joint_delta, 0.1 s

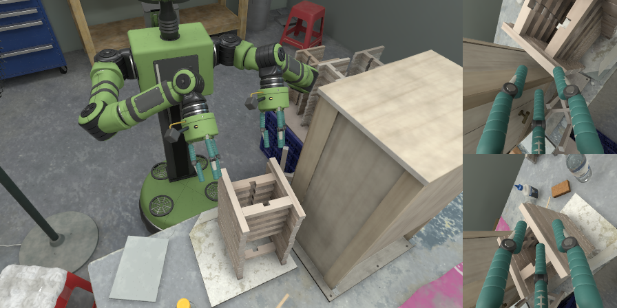R joints 92 14 -62 91 -136 98 82, 622 -22 385, 76 2 -65, -22 -93 -29, 40. L joints 86 42 -49 109 -116 101 20, 565 180 379, 66 -9 -75, -45 -84 -29, 40. Torso joints 669. Camera 1057 -150 976, -61 25 -75, 33 94 4

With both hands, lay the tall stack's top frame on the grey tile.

R499410485370465477557500 L501476465480460504516500 T501
